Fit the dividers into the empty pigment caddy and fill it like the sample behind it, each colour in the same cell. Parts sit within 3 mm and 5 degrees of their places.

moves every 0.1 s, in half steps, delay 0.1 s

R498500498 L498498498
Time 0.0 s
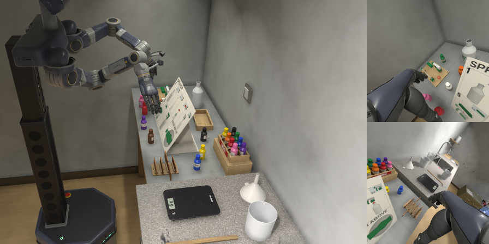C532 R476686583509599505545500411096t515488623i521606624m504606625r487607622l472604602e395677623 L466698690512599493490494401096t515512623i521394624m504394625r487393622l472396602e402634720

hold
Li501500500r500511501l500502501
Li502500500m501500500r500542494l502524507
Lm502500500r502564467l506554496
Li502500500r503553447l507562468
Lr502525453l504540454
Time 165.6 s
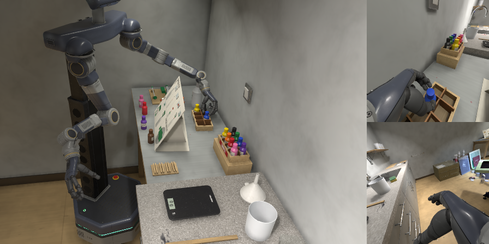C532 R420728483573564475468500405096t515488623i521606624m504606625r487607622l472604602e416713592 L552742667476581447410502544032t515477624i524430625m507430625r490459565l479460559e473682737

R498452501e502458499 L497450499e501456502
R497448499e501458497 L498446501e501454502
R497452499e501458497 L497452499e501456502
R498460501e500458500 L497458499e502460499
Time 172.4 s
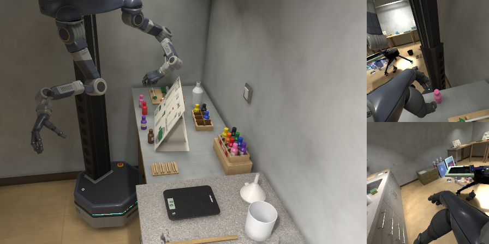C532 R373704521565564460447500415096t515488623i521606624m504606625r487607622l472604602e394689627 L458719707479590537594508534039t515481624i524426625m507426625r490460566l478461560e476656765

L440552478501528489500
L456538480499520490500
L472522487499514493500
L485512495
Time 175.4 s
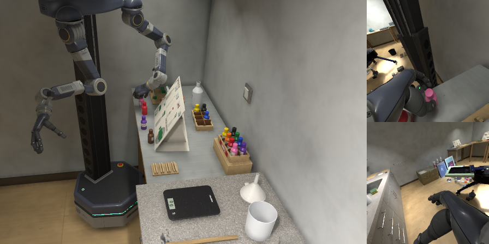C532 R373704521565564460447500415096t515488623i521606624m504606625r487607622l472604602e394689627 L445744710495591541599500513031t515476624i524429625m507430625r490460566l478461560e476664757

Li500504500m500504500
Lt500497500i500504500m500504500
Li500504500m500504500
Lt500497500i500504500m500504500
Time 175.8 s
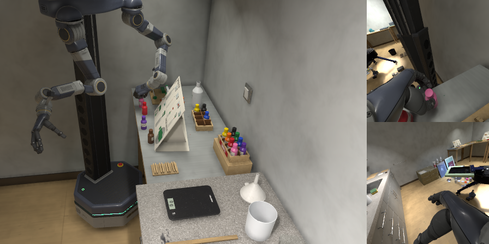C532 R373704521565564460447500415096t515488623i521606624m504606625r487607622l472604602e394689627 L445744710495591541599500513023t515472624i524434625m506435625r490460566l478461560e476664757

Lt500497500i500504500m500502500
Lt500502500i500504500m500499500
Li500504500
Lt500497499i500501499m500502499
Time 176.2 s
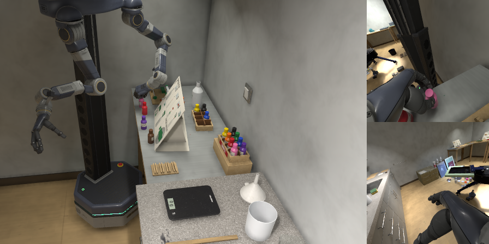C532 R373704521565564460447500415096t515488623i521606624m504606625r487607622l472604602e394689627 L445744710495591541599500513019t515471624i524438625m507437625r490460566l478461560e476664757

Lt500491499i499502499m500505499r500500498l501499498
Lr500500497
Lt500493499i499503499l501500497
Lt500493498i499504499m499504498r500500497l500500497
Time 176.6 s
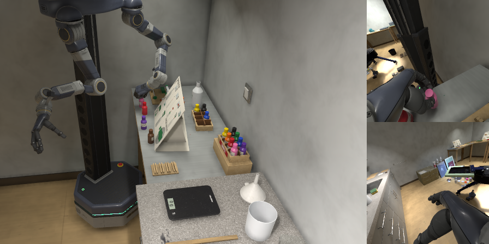C532 R373704521565564460447500415096t515488623i521606624m504606625r487607622l472604602e394689627 L445744710495591541599500513017t515470624i523439625m507438625r490460565l479460558e476664757

Lt501491498i499505499m499505498r500500497
Lr500500497l501500498
Lt501490497i500506498m500506498r500500497l501499498
L498488501l501499498
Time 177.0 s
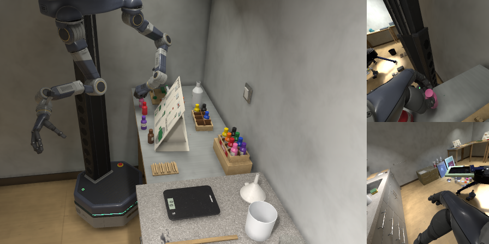C532 R373704521565564460447500415096t515488623i521606624m504606625r487607622l472604602e394689627 L445744710495591541599500513016t515470624i523439625m506438625r490460561l479460556e476664757

L500470500t500490497r500499497l500500498
L509452495500494503500i499504499l500500498
L520440490500486503500
L535428482498476504500t501488497i499505499r499499498l500499498
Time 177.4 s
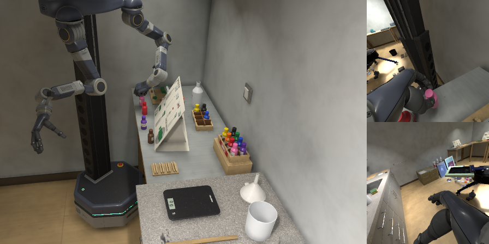C532 R373704521565564460447500415096t515488623i521606624m504606625r487607622l472604602e394689627 L446738709493591540599501515016t515470624i524440625m506439625r490460558l479460553e476662759

L547420475500470506500t501487496i499506498m500507497
L553416472500466506500t501486496r500499499
L554414471500464506500r500498499l500499499
L557416471500464506500
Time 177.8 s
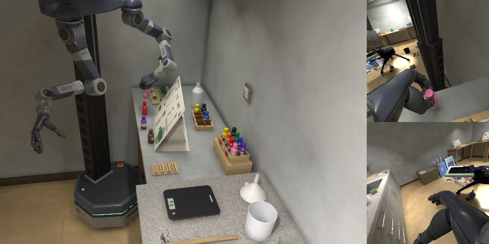C532 R373704521565564460447500415096t515488623i521606624m504606625r487607622l472604602e394689627 L455721704482591537593504536016t515470624i524440625m507438625r490459556l479459551e476658763

L557418471501464507500e512478505
L559418470501464507500e518476503
L561418470500464506500e520476498
L564420470501464504500e523476496
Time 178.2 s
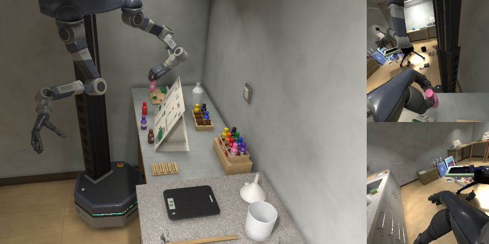C532 R373704521565564460447500415096t515488623i521606624m504606625r487607622l472604602e394688627 L468702697468590530580509559016t515470624i524440625m507438625r490457556l478458551e478653765

L566422469503466503500e527472492
L569426469503466500500e532468488
L571430469504468499500e535462485
L574434469506470498500e538458480
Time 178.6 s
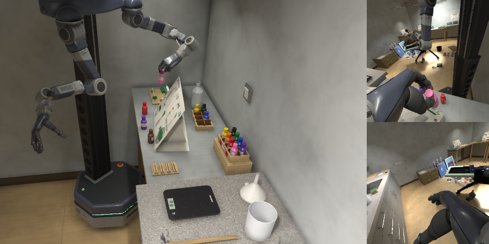C532 R373704521565564460447500415096t515488623i521606624m504606625r487607622l472604602e394689627 L482685690460589521562509578016t515470624i524440625m507438625r490457556l478458551e484647763

L577436470509472495500e540452476
L580446467510472494500e540452470
L584458466510472494500e539458463
L583478464509470495500e534470462
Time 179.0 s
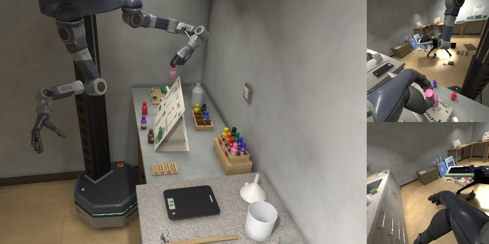C532 R373704521565564460447500415096t515488623i521606624m504606625r487607622l472604602e394689627 L500672683458589518543502590016t515470624i524440625m507438625r490457556l478458551e492637758

L579502463508466493500e523482469
L570528462505464493500e516500473
L562548464502464493500e509516476
L553566467500464494500e503528482
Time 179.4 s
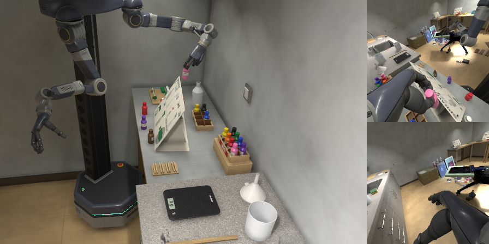C532 R373704521565564460447500415096t515488623i521606624m504606625r487607622l472604602e394689627 L518672674458590512520496598016t515470624i524440625m507438625r490457556l478458551e498633751

L549578468499464496500e497536484
L543588467496464495500e494544484
L537592470496464495500e490548485
L533596471496466495500e488550484
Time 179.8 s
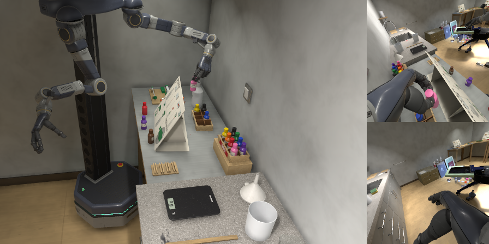C532 R373704521565564460447500415096t515488623i521606624m504606625r487607622l472604602e394689627 L529688666458591500493496600016t515470624i524440625m507438625r490457556l478458551e498640747

L532596469496466495500e487550479
L530598471496466495500e487550477
L530598471496466495500e486548472
L526592475498470494500t502486496m499508496
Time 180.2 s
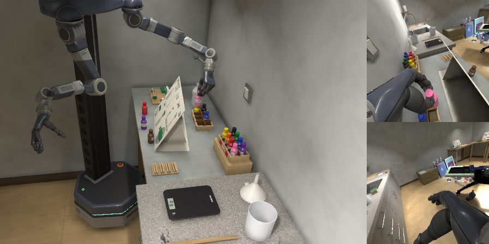C532 R373704521565564460447500415096t515488623i521606624m504606625r487607622l472604602e394689627 L537708659461591487467499595016t515470624i524440625m507438625r490457556l478458551e495650743

L521580479499476496500
L512562487497484497500
L502542496499492498500
L497524500
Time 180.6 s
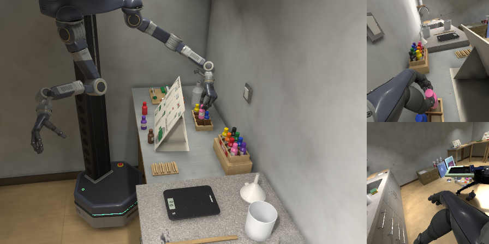C532 R373704521565564460447500415096t515488623i521606624m504606625r487607622l472604602e394689627 L543725654466592479451502587015t515470624i524440625m506439625r490457556l478458551e493659736

L496512501
hold
L497502500
hold
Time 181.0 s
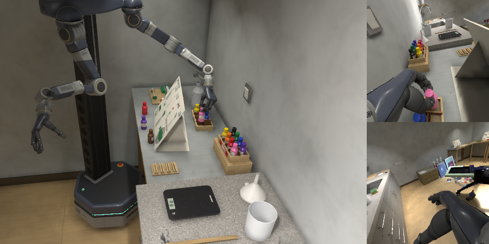C532 R373704521565564460447500415096t515488623i521606624m504606625r487607622l472604602e394689627 L543729654466592479450502587015t515470624i524440625m506439625r490457556l478458551e492660735

hold
hold
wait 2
L497506503502500499500
L495514504
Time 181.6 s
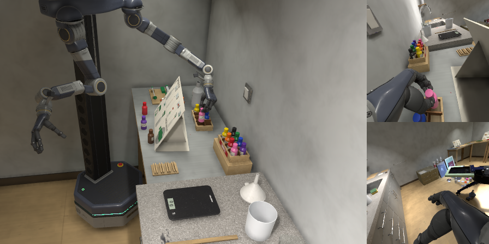C532 R373704521565564460447500415096t515488623i521606624m504606625r487607622l472604602e394689627 L543730653466592479450502587015t515470624i524440625m506439625r490457556l478458551e492661735

L494520502
L496526501
L497536500
L498540501
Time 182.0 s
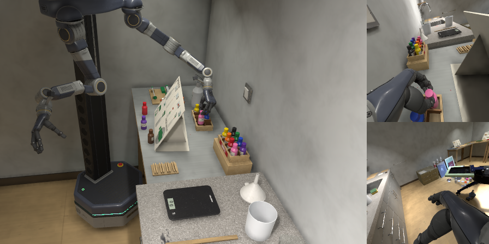C532 R373704521565564460447500415096t515488623i521606624m504606625r487607622l472604602e394689627 L542735654467592479450501587015t515470624i524440625m506439625r490457556l478458551e491662733

L498534501e500506476
L497524503t501489497i499504499m500505498e501502483
L497510503t500496499i500501499m500502499
L497502500t500501500i500499500m500499500
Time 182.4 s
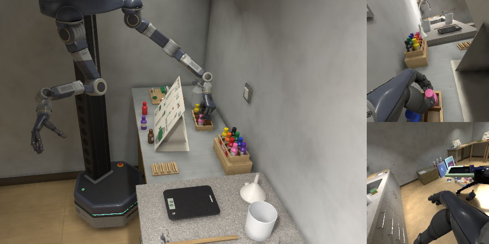C532 R373704520565564460447500415096t515488623i521606624m504606625r487607622l472604602e394689627 L543742654467592479450501587016t515470624i524440625m506439625r490457556l478458551e491664728

Lt500502500i500498500m500498500
Lt500503500i500497500m500497500
Lt500504500i500496500m500496500
Lt500506500i500493500m500494500r500502504l500502504
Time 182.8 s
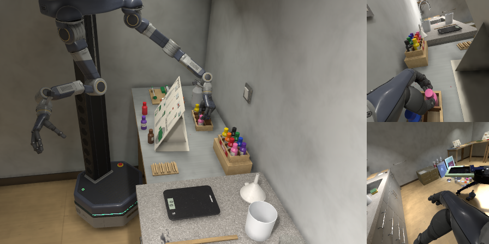C532 R373704521565564460447500415096t515488623i521606624m504606625r487607622l472604602e394689627 L543742654467592479450501587020t515472624i524438625m506436625r490457556l478458551e490665728

Lt500503500i500494500m500495500r500501504l500501503
Lr500502507l501502506
Li500498500l500501502
Lr500500504l501502503
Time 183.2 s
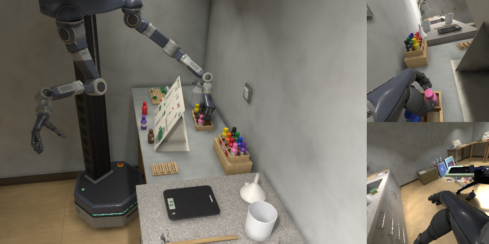C532 R373704521565564460447500415096t515488623i521606624m504606625r487607622l472604602e394689627 L543742654467592479450501587031t515477624i524431625m506430625r490459561l478460555e490665728

Lr500500502l501501503
Lr500500502
Lr500500502
Lr500500502
Ll500499501
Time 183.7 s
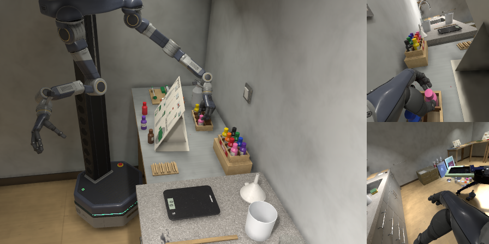C532 R373704521565564460447500415096t515488623i521606624m504606625r487607622l472604602e394689627 L543742654467592479450501587031t515477624i524430625m506430625r490459566l479461559e490665728

L500496503500500503500
L503494503501500504500t500496500i500503500m500503500
Li500504500m500504500
Lt500496500
Lt500496500i500504500m500504500
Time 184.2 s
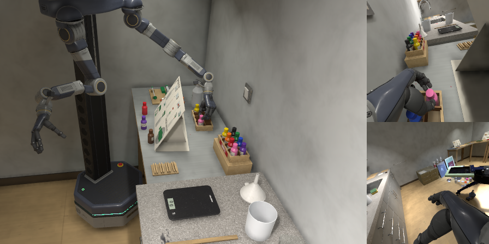C532 R373704521565564460447500415096t515488623i521606624m504606625r487607622l472604602e394689627 L543742654465591480450500587026t515474624i524432625m506432625r490459566l479461560e491664726

Li500504500m500504500
Lt500496500i500504500m500504500
Lt500496500i500504500m500504500
Lt500501500i500504500m500504500
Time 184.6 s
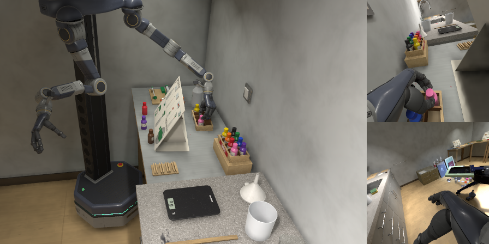C532 R373704521565564460447500415096t515488623i521606624m504606625r487607622l472604602e394689627 L543742654465591480450500587019t515471624i524437625m506437625r490459566l479461560e491664726

Lt500497499i500501500m500501500r500500499
Lt501490497i499503499m500502498r500500497l500500498
Lt501484495i499504498m500504497
Lt501485496i499505498r500500497l501500497
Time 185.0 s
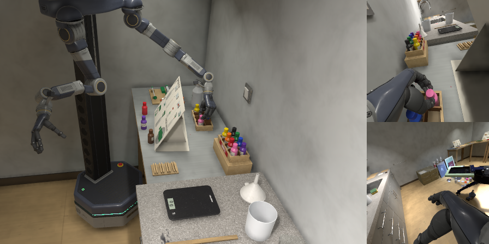C532 R373704521565564460447500415096t515488623i521606624m504606625r487607622l472604602e394689627 L543742654465591480450500587018t515471624i524438625m506438625r490459565l479461559e491664726

Li499507498m500507498r500500497
L497494500r500500497l501500498
L496492498r500500497l500500498
L494492500r500500497l500500498
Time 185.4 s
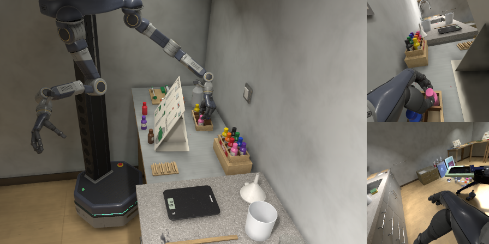C532 R373704521565564460447500415096t515488623i521606624m504606625r487607622l472604602e394689627 L543742654465591480450500587016t515469624i524438625m507438625r490459562l479461556e491664727

L496492501
Lr500499497l500499498
hold
hold
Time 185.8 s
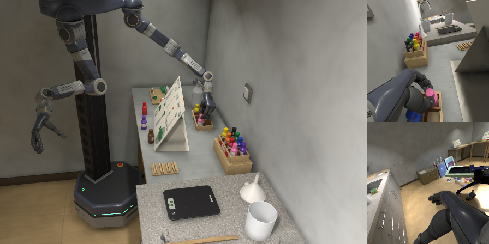C532 R373704521565564460447500415096t515488623i521606624m504606625r487607622l472604602e394689627 L543741654465591480450500587016t515469624i524438625m507438625r490459559l479460554e491664728

L498498501499500498500r499499498l500499498
L497500503499500496500
L497502503
L496504501500500497500t501490497i499505498m499505498r500499500
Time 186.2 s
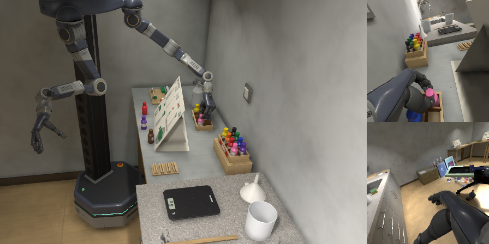C532 R373704521565564460447500415096t515488623i521606624m504606625r487607622l472604602e394689627 L543741654466592479450501587016t515469624i524438625m507438625r490458556l478459551e491664728

L496502501t500497499i500502499m500502499r500500501
Lt500501500i500499500m500499500l500500501
L498500501t500502500i500498500m501498500
Lt500503500i500496500m500496500
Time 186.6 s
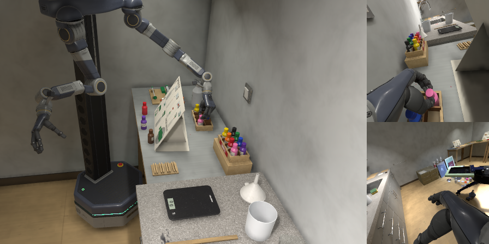C532 R373704521565564460447500415096t515488623i521606624m504606625r487607622l472604602e394689627 L543742654467592480450501587018t515471624i524437625m507437625r490458557l478459552e490665729

Lt500504500i500495500m500496500
Lt500505500i500494500m500494500r500502503l501502503
Lm500495500r500503504l500501503
Lr500501506l501502505
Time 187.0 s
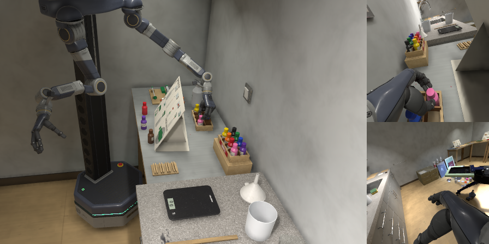C532 R373704521565564460447500415096t515488623i521606624m504606625r487607622l472604602e394689627 L543742654467592480450501587028t515475624i524431625m507432625r490459559l478460553e490665728

Lr500500504
Ll501501504
Lr500500502l500500502
Lr500500502l500500502
Lr500500502
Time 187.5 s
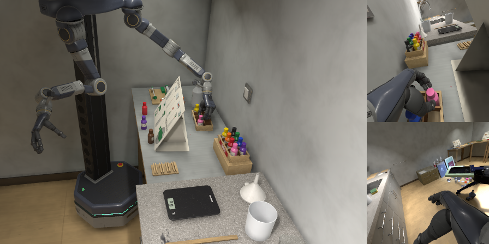C532 R373704521565564460447500415096t515488623i521606624m504606625r487607622l472604602e394689627 L543742654467592480450501587032t515476624i524430625m507430625r490460564l479461559e490665728

hold
L497494500
L497474500
L497452503500502500500t500504500i500496500m500496500
L488434508500510500500e509474535
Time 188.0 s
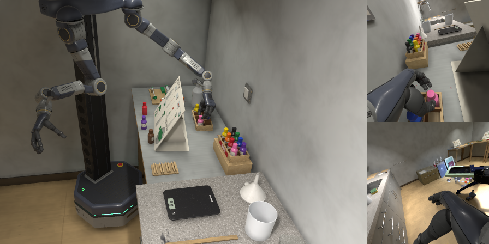C532 R373704520565564460447500415096t515488623i521606624m504606625r487607622l472604602e394689627 L543738654467592480450501587032t515476624i524430625m507430625r490460566l479461560e490664730

L478424511500520500500e513468536
L469420516498528501500e513468533
L463418519498534501500e511468528
L462420520498538501500e513466521
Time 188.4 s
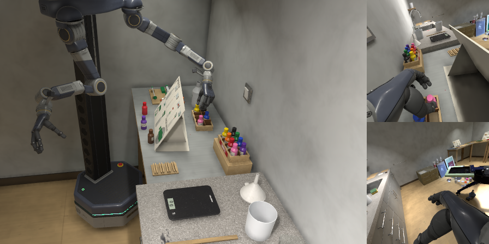C532 R373704521565564460447500415096t515488623i521606624m504606625r487607622l472604602e394689627 L538722657464592485465502594039t515480624i524426625m507426625r490460566l479461560e492658738

L462424520498538501500e513466515
L459426520498538501500
L461428519500540500500
L458432519500540500500
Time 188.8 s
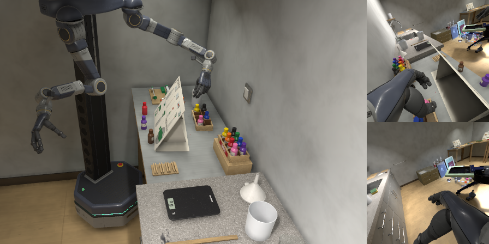C532 R373704521565564460447500415096t515488623i521606624m504606625r487607622l472604602e394689627 L529706661462592495492503600039t515480624i524426625m507426625r490460566l479461560e495651743

L456436517498538501500
L456442517498538501500e514468501
L454450517498538501500
L451458517500538500500
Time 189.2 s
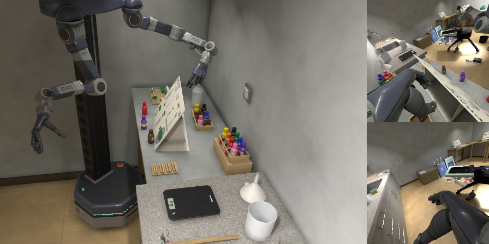C532 R373704521565564460447500415096t515488623i521606624m504606625r487607622l472604602e394689627 L521693666462592505521503598039t515480624i524426625m507426625r490460566l479461560e497645745

L449466515500538500500
L445476513501538502500
L443484510501538502500
L440496510500538500500e505494493
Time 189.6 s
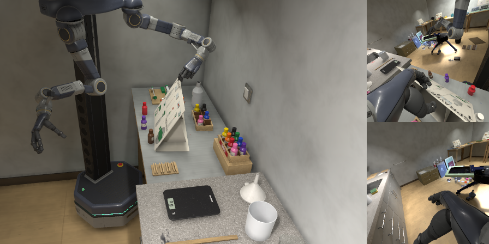C532 R373704521565564460447500415096t515488623i521606624m504606625r487607622l472604602e394689627 L510686669465592516548503588039t515480624i524426625m507426625r490460566l479461560e498642745

L436510509500538500500e502500493
L430524508500536500500e501512489
L426536507502536499500e499518487
L426544507502538499500e497522487
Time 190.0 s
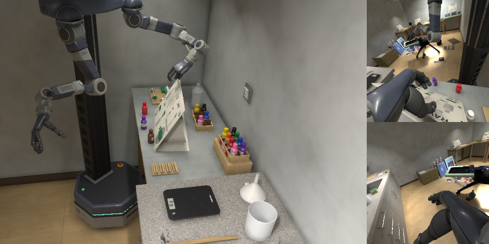C532 R373704521565564460447500415096t515488623i521606624m504606625r487607622l472604602e394689627 L496690671472593525571502571039t515480624i524426625m507426625r490460566l479461560e498642743

L424550508500538500500e497524481
L424554511500538500500
L426556512499536498500
L427560514499536498500
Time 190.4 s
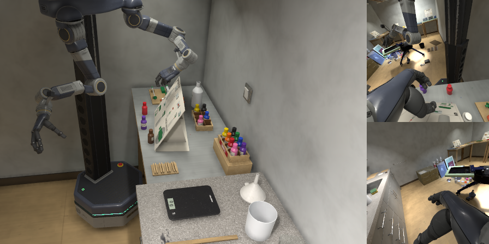C532 R373704520565564460447500415096t515488623i521606624m504606625r487607622l472604602e394689627 L480701673481593533588502547039t515480624i524426625m507426625r490460566l479461560e498648740

L427564517499538498500e494526478
L428568521499538498500e494524478
L429570522496536498500e490528480
L432568523496534498500
